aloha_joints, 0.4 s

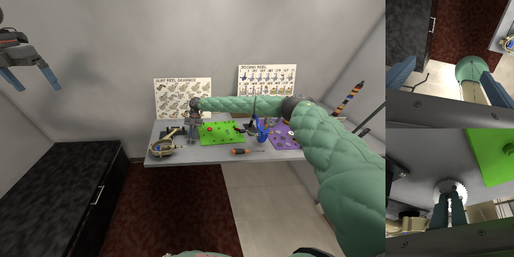R joints 82 28 -101 84 -59 87 -114, 722 -37 834, -59 19 -79, -26 -96 -3, 7. L joints 127 76 -106 113 106 -105 38, 603 498 1233, 0 0 -100, 0 -100 0, 110. Torso joints 657. Base. Head -4 41. Camera 129 -3 1426, 75 -5 -66, -7 -100 0
[2.220, 1.331, -1.849, 1.969, 1.852, -1.841, 0.656, 1.00, 1.424, 0.487, -1.756, 1.464, -1.032, 1.521, -1.986, 0.06, 0.657, 0.000, 0.000, 0.000, -0.070, 0.724]

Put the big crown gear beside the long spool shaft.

[2.217, 1.332, -1.850, 1.971, 1.849, -1.838, 0.655, 1.00, 1.465, 0.477, -1.824, 1.462, -0.988, 1.484, -2.010, 0.00, 0.659, 0.000, 0.000, 0.000, -0.069, 0.724]
